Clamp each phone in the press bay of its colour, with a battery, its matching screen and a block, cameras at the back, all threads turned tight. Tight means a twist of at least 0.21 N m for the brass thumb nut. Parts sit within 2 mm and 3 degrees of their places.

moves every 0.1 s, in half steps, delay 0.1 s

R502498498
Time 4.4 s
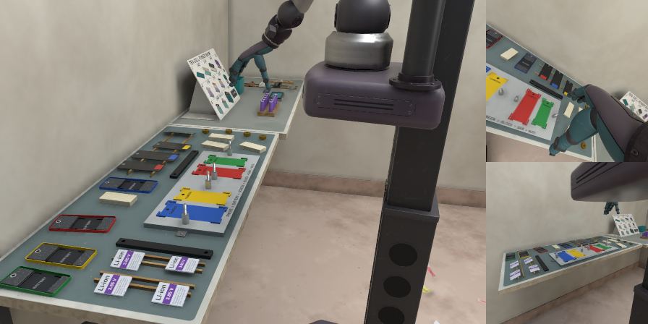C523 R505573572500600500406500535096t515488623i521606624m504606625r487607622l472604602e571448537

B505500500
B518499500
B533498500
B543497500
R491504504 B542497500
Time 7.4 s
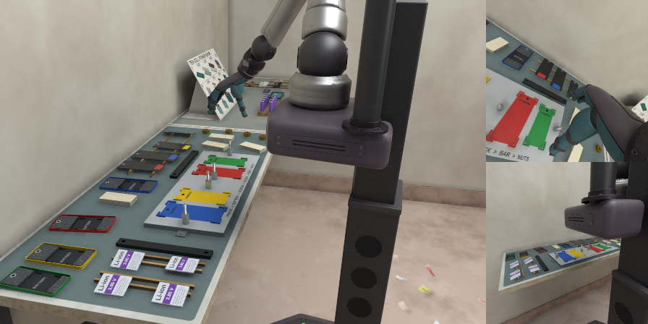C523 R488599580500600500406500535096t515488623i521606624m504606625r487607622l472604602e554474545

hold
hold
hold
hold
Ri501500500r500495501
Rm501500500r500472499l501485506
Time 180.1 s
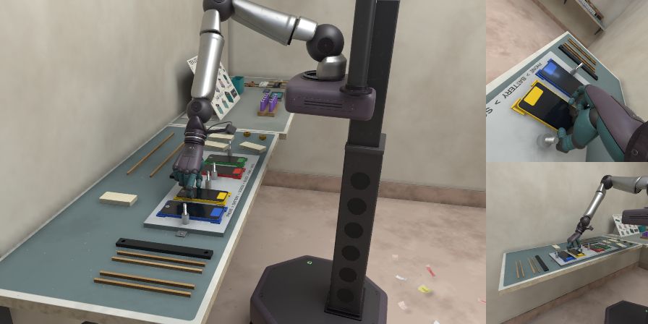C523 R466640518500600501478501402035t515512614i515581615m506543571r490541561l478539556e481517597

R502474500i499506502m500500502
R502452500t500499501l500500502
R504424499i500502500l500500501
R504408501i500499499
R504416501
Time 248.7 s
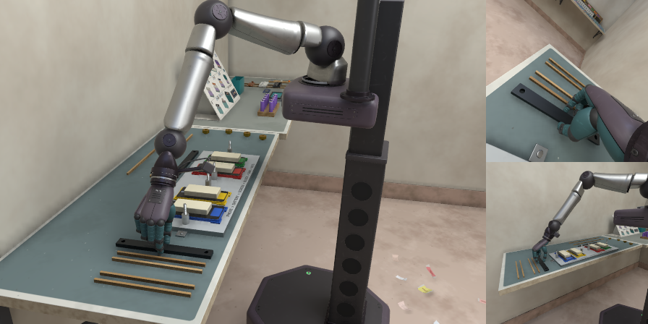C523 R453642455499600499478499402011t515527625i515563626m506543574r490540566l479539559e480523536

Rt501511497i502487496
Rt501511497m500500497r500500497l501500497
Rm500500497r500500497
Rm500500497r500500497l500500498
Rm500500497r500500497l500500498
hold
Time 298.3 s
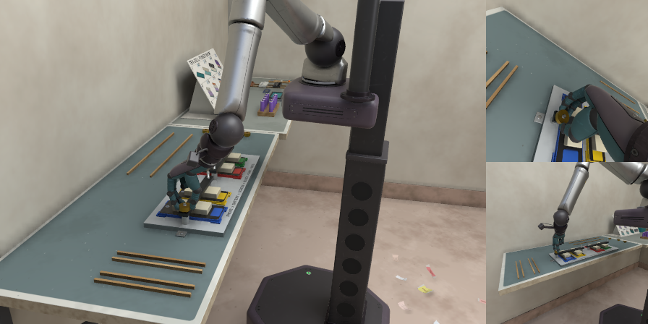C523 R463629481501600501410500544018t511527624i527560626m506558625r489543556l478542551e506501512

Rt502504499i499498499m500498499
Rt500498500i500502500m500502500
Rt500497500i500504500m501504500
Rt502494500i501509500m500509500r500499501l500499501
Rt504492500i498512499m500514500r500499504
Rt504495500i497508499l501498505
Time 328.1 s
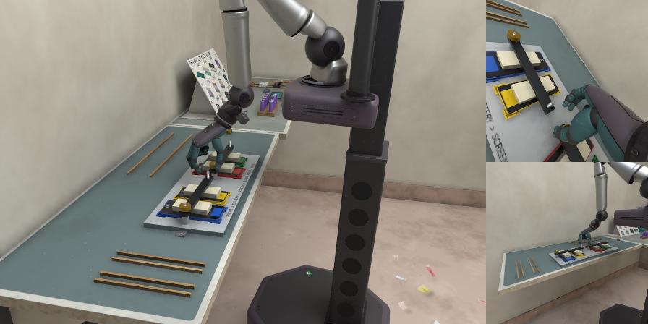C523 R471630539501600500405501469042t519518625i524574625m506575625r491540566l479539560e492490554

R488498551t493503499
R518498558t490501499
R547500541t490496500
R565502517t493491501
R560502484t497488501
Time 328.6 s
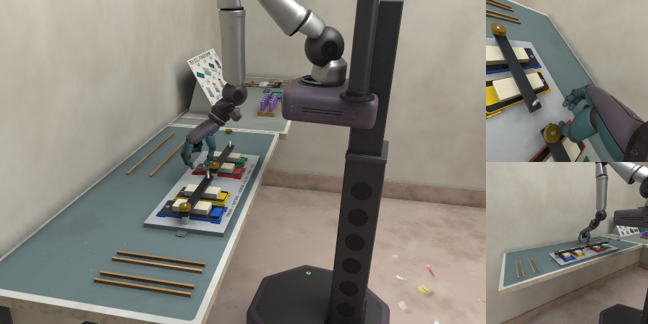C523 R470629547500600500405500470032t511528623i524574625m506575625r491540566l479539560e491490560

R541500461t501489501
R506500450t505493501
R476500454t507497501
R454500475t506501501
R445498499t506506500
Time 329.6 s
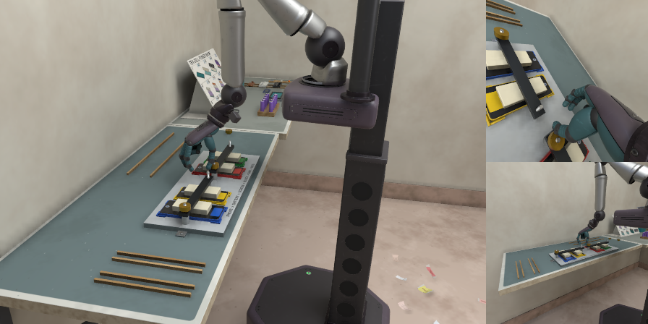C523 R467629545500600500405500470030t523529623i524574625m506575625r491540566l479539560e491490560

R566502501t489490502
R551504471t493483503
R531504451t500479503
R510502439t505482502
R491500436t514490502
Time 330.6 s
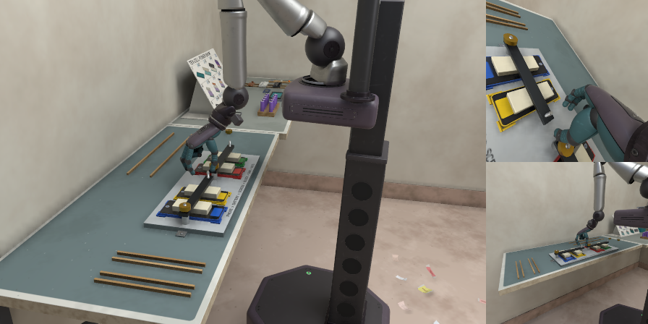C523 R466630539501600500405501469044t517515625i524574625m506575625r491540566l479539560e491490557

R557498578
R583498528
R583498479
R560500465
hold
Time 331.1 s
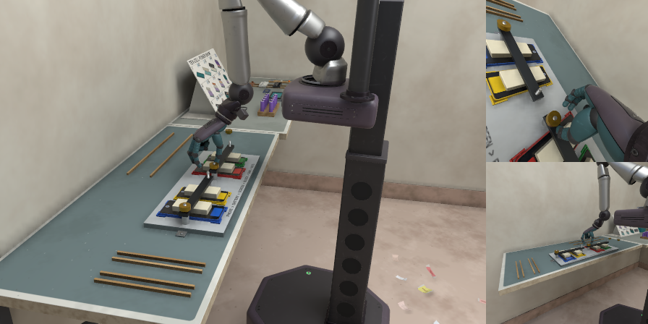C523 R476629548500600500405500469041t515519625i524574625m506575625r491540566l479539560e490491561

R514500491
hold
hold
hold
Rt500505500i500496500m501495500
hold
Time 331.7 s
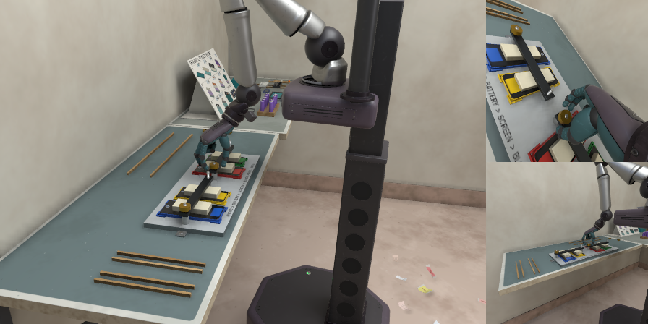C523 R478630545500600500405500469040t515519625i524574625m506575625r491540566l479539560e490491560

Rt500505500i500496500m500495500
Rt500505500i500496500m500495500
Rt500505500i500496500m500495500
Rt500505500i500496500m500495500
Rt500500499i500496500m500495500
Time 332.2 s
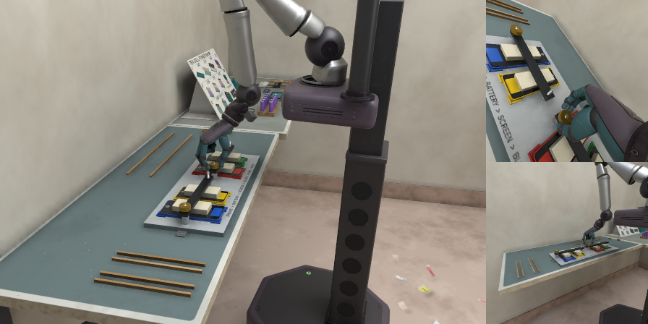C523 R478630545500600500405500469026t515526625i524567625m507566625r491540566l479539560e490491560

Ri500496500m500500499
Ri500496500m500500499
Ri500496500
Rt500507499i500498499m500495499r500500499
Rt501519495i499493497m499490496r500500497l500500498
Rt503529490i498487495m499486494l501500497
Rt502529490i498486495m499485494r499500497
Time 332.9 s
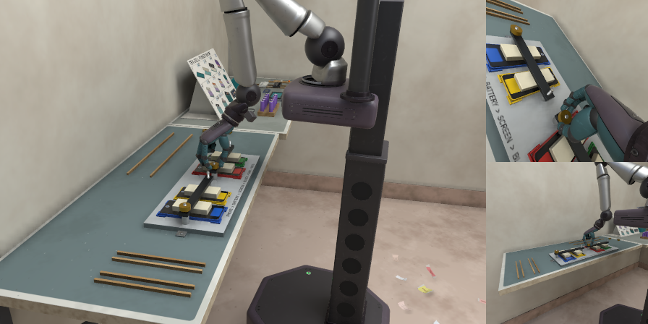C523 R478630545500600500405500469021t516527624i524563625m506564625r491540564l479539558e490491560

R502498502500510500500r499500497l501501497
R502498502500524500500r500500497
R502498502500540500500t502529489i497485495m500484494r500500497l500500498
R502498502500548500500i497486495m500484493r500501497l500500498
R502498502500552500500
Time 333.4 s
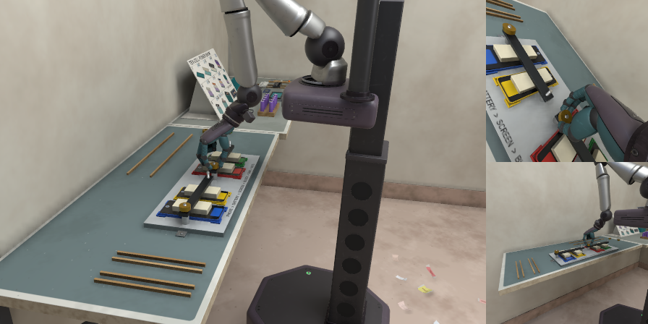C523 R478630545501600500402501482020t514528624i524561625m507565625r490540560l479540555e491491555

R503498504500554500500t506531487i497486495m498483492r500501497l500501498
R503498504500554500500t507532487m498482492l500501498
R501498504502556500500t509532487r500501498
R501498506502556500500m498481491l500501499
R503498505502556500500
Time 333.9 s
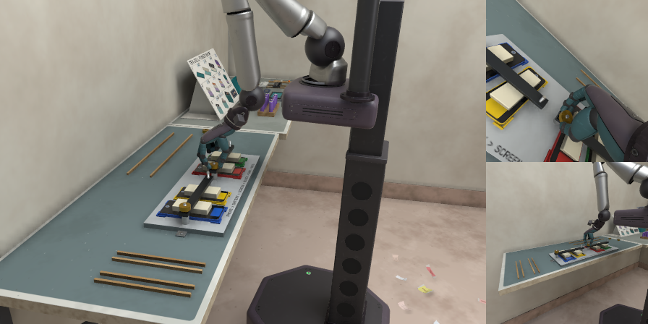C523 R478630545501600500402501517019t512529624i524560625m508565625r490542557l478541552e493491546

R503498505500550500500
R505498505500540500500
R505498505500530500500t511532486r499501499
R506498507502524500500
R502498502500494500500
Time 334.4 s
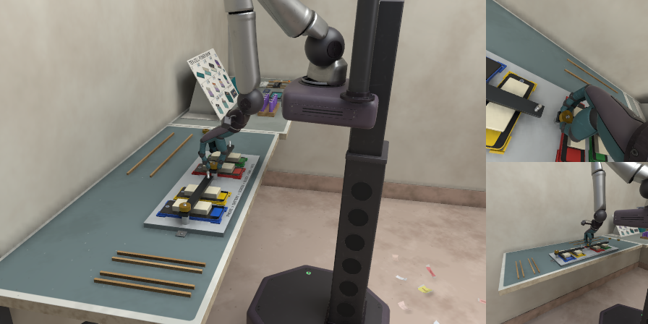C523 R478630545500600500410500544018t512529623i523559625m507566625r490543556l478542551e495491540

hold
hold
hold
hold
Rt505518494i499493497m499488495
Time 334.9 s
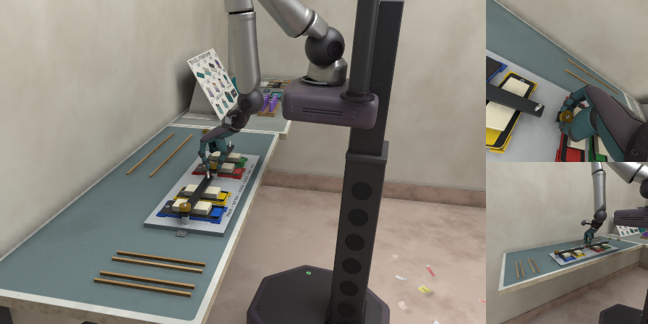C523 R478630545500600500408500540019t514529624i523560625m507566625r489543556l478542551e495491541

Rt500502500i500499500m500499500
Rt500498500i500502500m500502500
Rt500497500i500504500m500504500
Rt501493500i500510500m500508500r500499502l500500501
Rt501493500i500511500m500506500r500499504
Rt501496500i500507500m500502499l501498505
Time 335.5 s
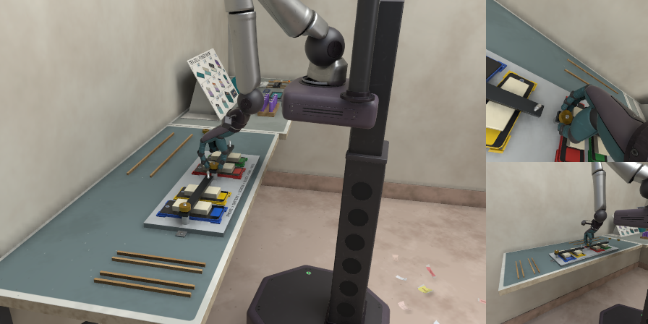C523 R478630545500600500408501540035t514522624i524570625m507573626r490542558l478542552e495491541

Rr500499506l501499503
R502500502500484500500m500499500l501498505
R501500506500450502500r500501503l500499504
R504500509500418502500r500500502l501499503
R506500507500398502500r500500502l500500502
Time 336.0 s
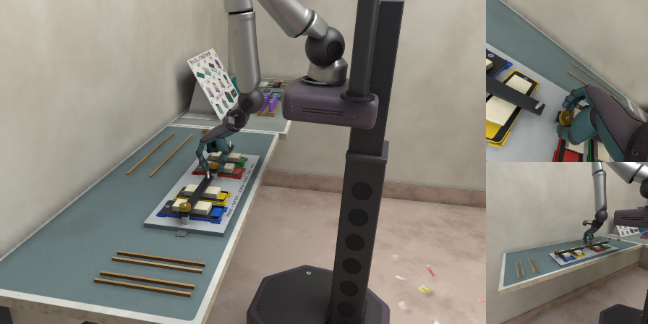C523 R477630545500600500402500521037t515521624i524572625m507573625r490542564l478539559e493491545

R507500505498404500500r500499502
R508498500498434500500
R506498501
hold
hold
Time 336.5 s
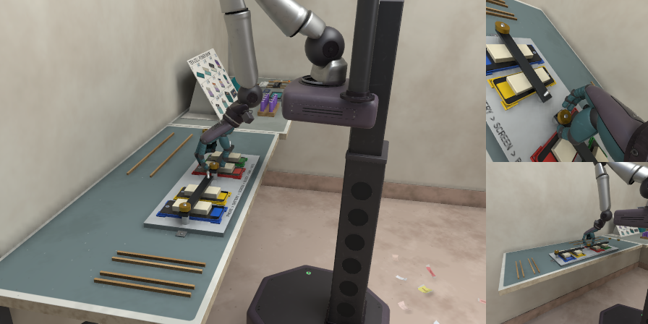C523 R478630546500600500402500479037t515521624i524572625m507573625r490541566l478539560e490492556

R502500502500498500500
Rt500501501
hold
Rt500504501i500497501m500495500
R502498502t500506500
Rt500506500i500496500m500495500
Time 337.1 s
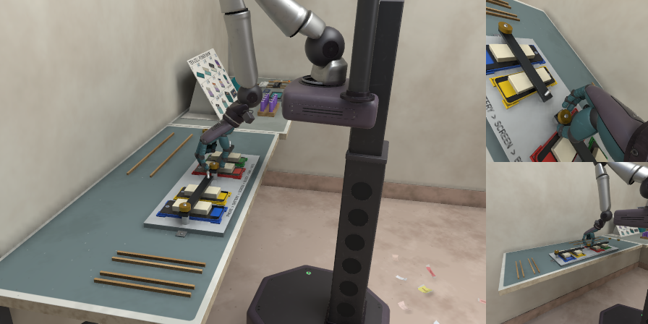C523 R478630546500600500402500478030t515524625i524570626m507569625r490541566l478539560e490492556

Rt500506500i500494500m500495500
Rt500501500i500494500m500495500
Ri500495500m500499500
Rt501508498m499497499
Rt502522493i499492497m499491496r500500498l501500498
Rt503529490i498488496m499487495r500500497
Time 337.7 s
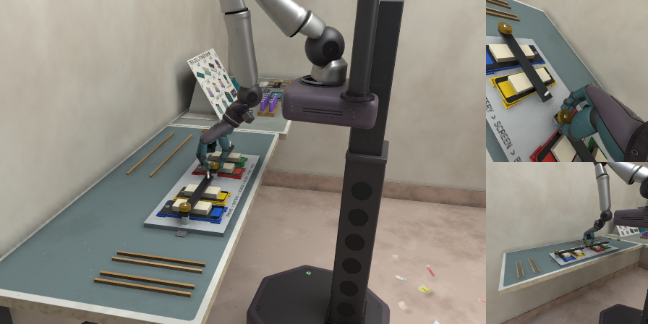C523 R478630546500600500402500478023t515527625i524565626m506565626r490541566l478539560e490492556

Rt503527491l501501497
R500498500500506500500m500488495r500500497
R500498500500518500500i498488496r500500497l501500498
R500498500500530500500l500500498
R500498500500538500500t503528490i497487496r500500497l500500498
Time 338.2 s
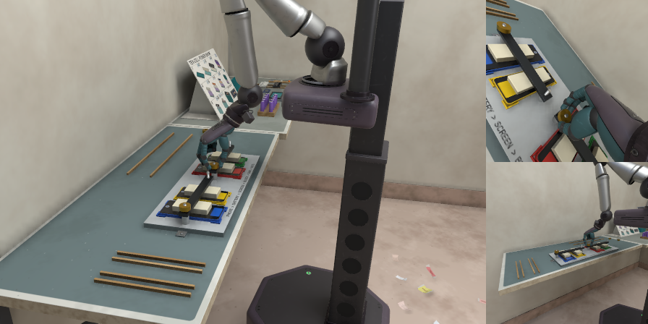C523 R478630546500600500402500483021t514529625i524564625m506564625r490541561l479540556e491492554

R500498502500540500500t505531488i497486495m499486494l500500498
R500498502500542502500t507534486i497484495m499484493r500501497l500501498
R500498502500542502500t509536485i497484494l500501498
R498498502500544502500r500501498l500501498
R499498504500544500500t512535484m499483492r500501498
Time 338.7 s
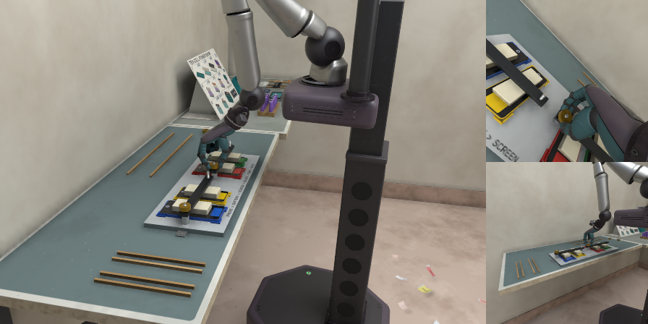C523 R478630546500600500400500509019t509529624i524563625m507564625r490541558l478541552e492492547

R499498504500544500500
R501498504500540500500
R501498504500532500500t516535485r500501499l500501499
R501498504500526500500
R502498502500494500500t519536485
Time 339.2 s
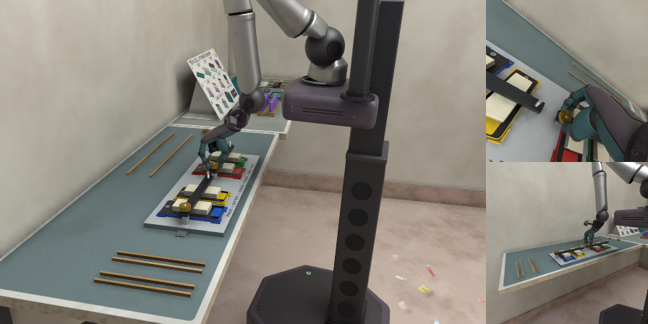C523 R478630546500600500405500532019t506530623i523562625m507564625r490542556l478541551e494491543

hold
Rt520536484
hold
hold
Rt513525492i498490497m499489495
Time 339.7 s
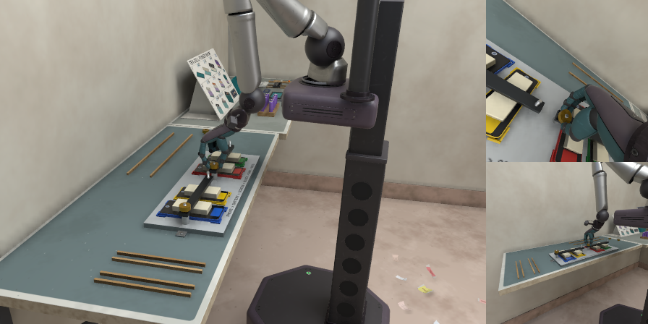C523 R478630546500600500404500528020t508529624i524563625m507565625r490543555l478542550e494491543

Rt503506499i500498499m500497499
Rt500499500i500501500m500501500
Rt500497500i500504500m500503500
Rt502493500i500507500m500506500r500500501l500500501
Rt506489500i500512500m500511500r500499504l501498504
Rt506492500i500508500m500507500r500497505l501498506
R502500502t505497500r500498506l500499503
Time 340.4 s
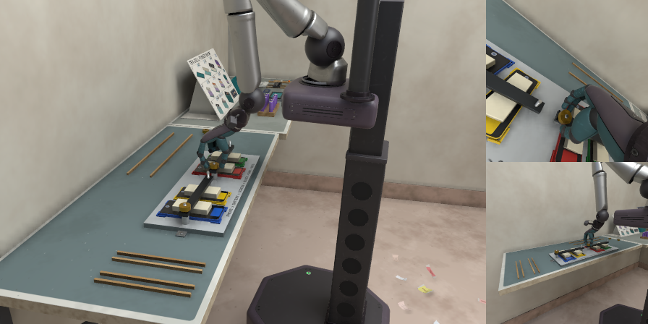C523 R478630546500600500404500529040t511519624i524573625m507574625r490542558l478541553e494491543

Rr500499503l501498503
Rt501501500r500500502l501499503
R502492502r500500502l501499504
R502474502r500500502l500500502
R502458502r500500502l500500501
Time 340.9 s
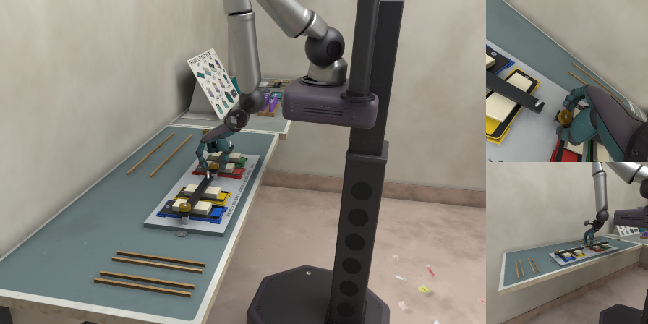C523 R478630546500600500404500529042t514518624i524575625m507575625r490540564l479539559e495490543

R502452502r500500502
R504458501
hold
R502486500
hold
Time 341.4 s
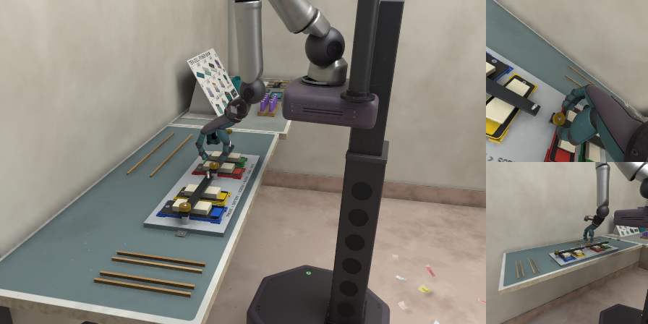C523 R478622546500600500404500529042t514518624i524575625m507575625r490540566l479539559e501483544

hold
R502498502
hold
R504498509
R504498530
R506498562500498500500
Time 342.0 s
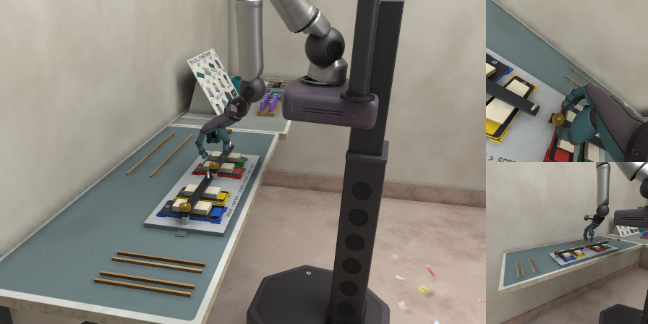C523 R478622547500600500404500529042t514518624i524575625m507575625r490540566l479539559e501483545

R510500602500492500500
R513500634500484500500
R515500656500474500500
R517500666498466500500
R520500671498460500500
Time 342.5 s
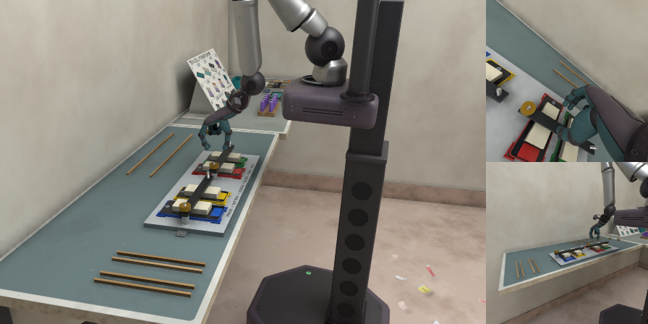C523 R479622568500600500402500520042t514518624i524575625m507575625r490540566l479539559e497483562

R521498673498456500500
R521498675500454502500
R522498677500454502500e580500655
R524500679502454500500e578508631
R524500679502454500500e565516607
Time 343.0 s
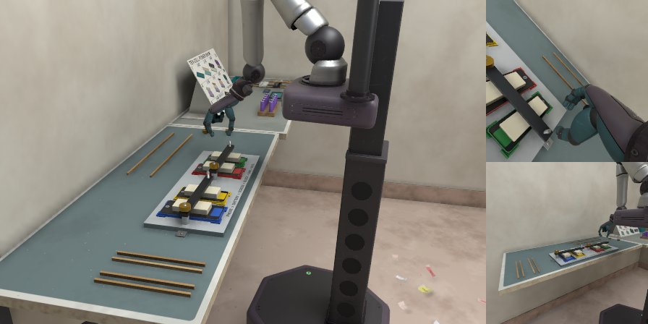C523 R481622602499600499400499491042t514518624i524575625m507575625r490540566l479539559e506483598

R524500679502454500500e544528587
R524502677502454500500
R525506674500454498500
R525512673500458498500
R522522671500462498500
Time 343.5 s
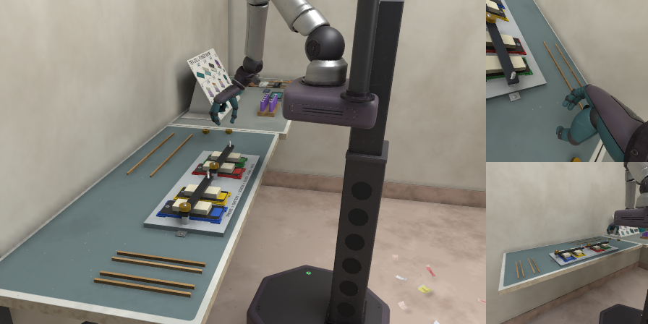C523 R485623640499600500409499459042t514518624i524575625m507575625r490540566l479539559e514492619

R520534659502470498500
R516554631502480498500
R512564598
R508560558
R504546528
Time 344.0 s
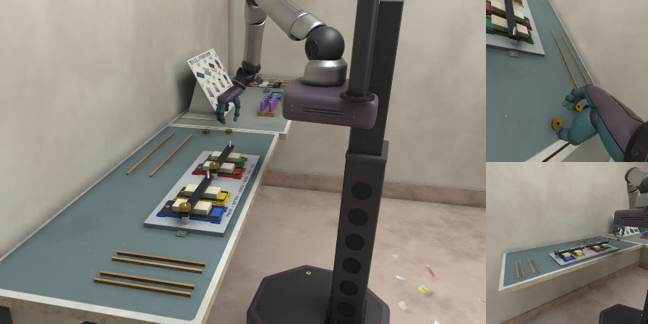C523 R487632665500600499415500447042t514518624i524575625m507575625r490540566l479539559e513510631

R502526508
hold
hold
hold
hold
hold
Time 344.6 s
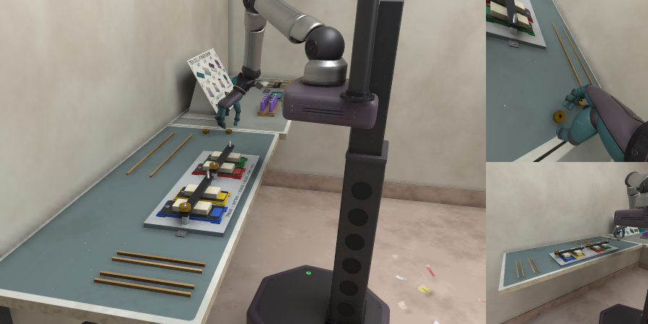C523 R488636666500600500415500447042t514518624i524575625m507575625r490540566l479539559e513513633

hold
hold
hold
R499498496
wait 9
R500516498500498500500
R499530496500496500500
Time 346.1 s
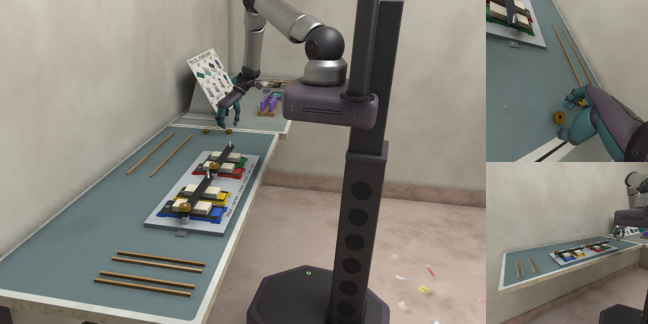C523 R487636666500600500415500447042t514518624i524575625m507575625r490540566l479539559e513513633

R499538496
R499532496e505524513
R500522498e506516511
R500512498e506508507
Re501508504
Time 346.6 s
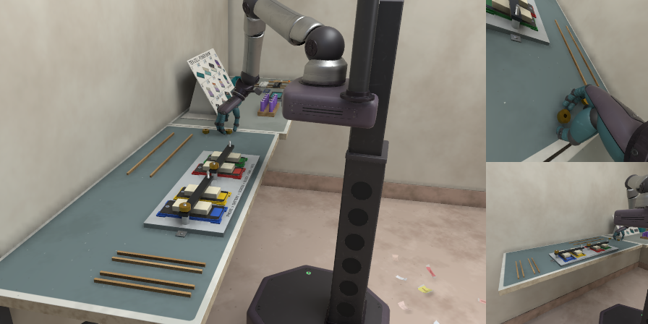C523 R487642665500600500416500446042t514518624i524575625m507575625r490540566l479539559e513518635

hold
hold
R502500500m499500500
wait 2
Rt501501500
Rt501504500i500496500m500495500
hold
R502500498t500504500
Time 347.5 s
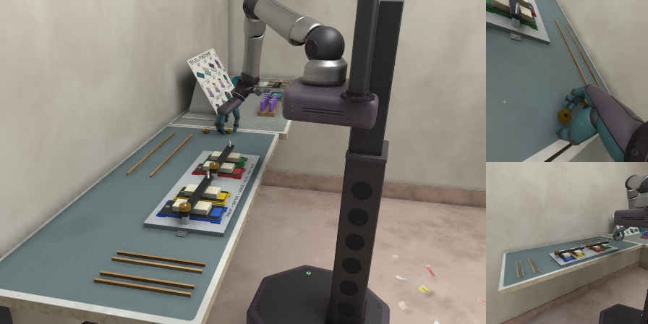C523 R487643666500600500416500446040t515519624i524574625m506574625r490540566l479539559e513518635

Rt500504500i500497500m500495500
Ri500497500
Rt500504500i500497500m500495500
Rt500505500i500497500m500495500
Ri500497500m500495500
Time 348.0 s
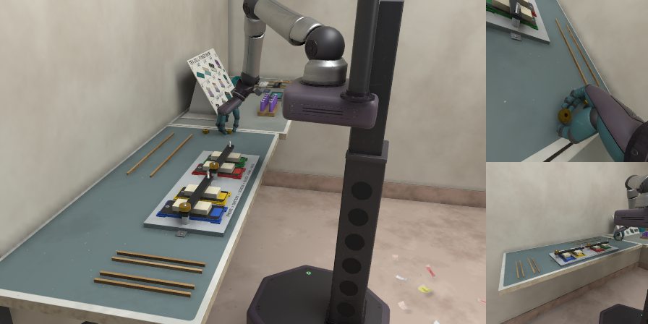C523 R487642666500600500416500446030t515522624i524568625m506566625r490540566l479539559e513518635

Rt500505500i500497501m500495500
Rt500506500i500497501m500495500
Rt500507500i500496500m501500500
Rt500502500i500493500
Rt500505499i500498499m500498499
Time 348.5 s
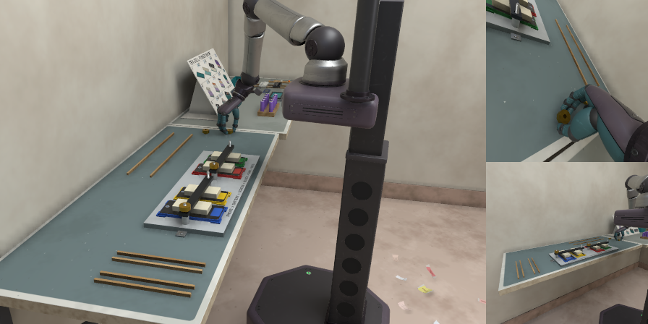C523 R487642666500600500416500446023t515525625i524564626m507562626r490540566l479539559e513518635

Rt501509498i499497499m499494498r500500499
Rt501514497i499496498m499494498r500500497l500501498
Rt501515496i499494498l501500497
Rr500500497l501501497
Rt501514497r500500497l501501498
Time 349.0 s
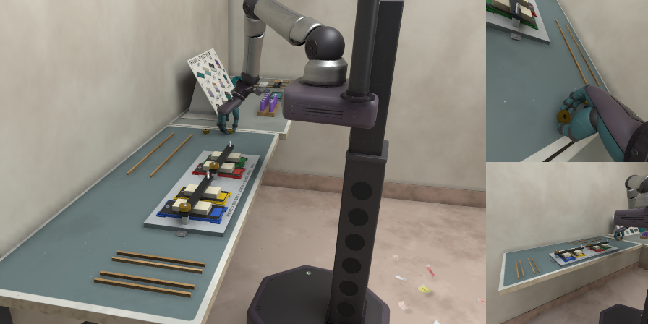C523 R487642666501600500416500446021t515526625i524563625m506561625r490540563l479539557e513518635

Rm500495498r500500497l500500498
Rr500500497l500500498
hold
Rr500501497l500501498
hold
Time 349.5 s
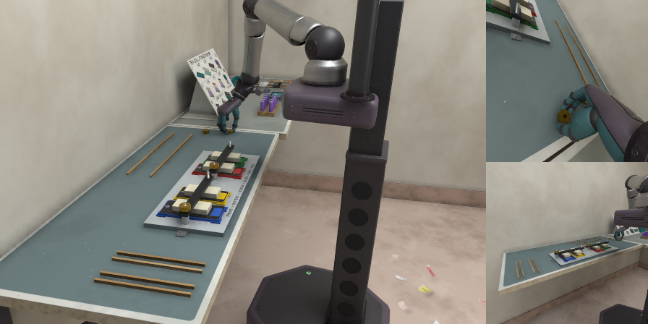C523 R487642666501600500416500446021t515525625i524563625m506561625r491540559l479540553e513518635

R502496498
R501478496r499501499l500501498
R501452494500502502500
R502418477500506502500
R502396451500514502500r500501499
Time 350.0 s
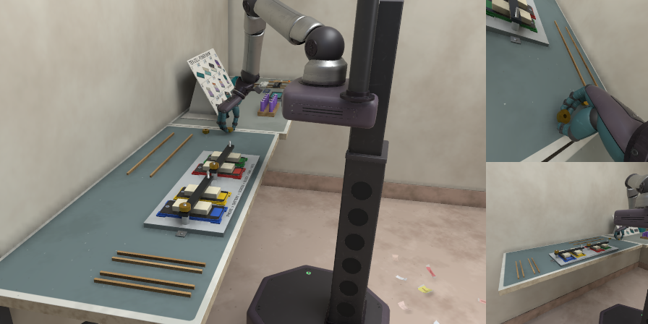C523 R487637665500600500415500447021t515526625i524563625m506561625r490541557l478541551e513513633

R504398409500524500500
R505414374500532500500
R506440348498538500500
R507462333498540500500
R508480327498540500500
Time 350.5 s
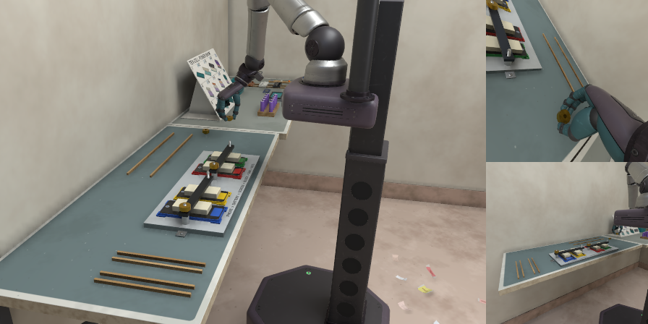C523 R487621643499600500406499465021t515526625i524563625m506561625r490542556l478541551e515490619

R509492323498540498500
R511498322498540498500
R512502326498538498500
R513506340500530498500
R513512365500520498500
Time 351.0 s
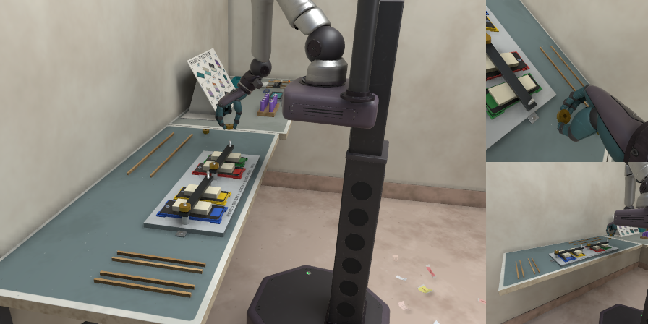C523 R488621608499600499400499490021t515526625i524563625m506561625r490542556l478541551e514482607

R512514406
R509516443
R505512473
hold
hold
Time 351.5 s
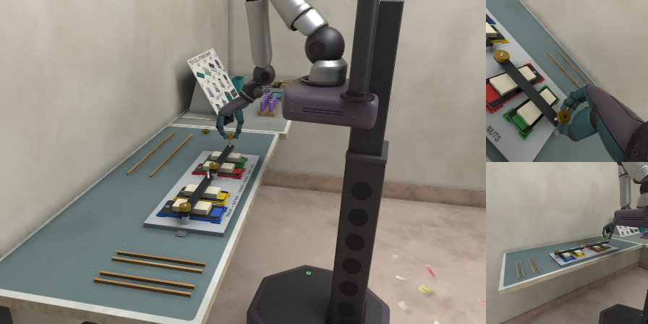C523 R489624596500600500400499495021t515526625i524563625m506561625r490542556l478541551e506485602

hold
hold
hold
hold
hold
hold
R502500502
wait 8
R500500500502500500500
R498500502
R496502503502500498500
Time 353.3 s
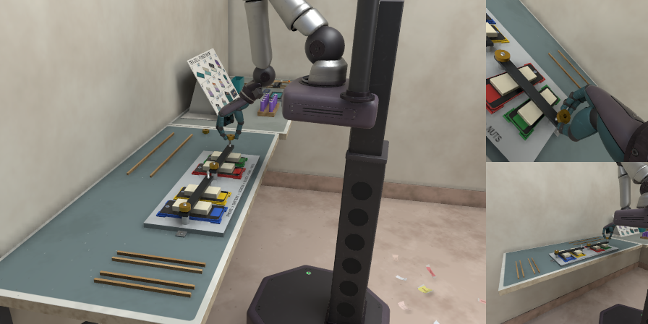C523 R489624596500600500400500495021t515526625i524563625m506561625r490542556l478541551e506486602

hold
R498504500
R500504500
hold
R502504500
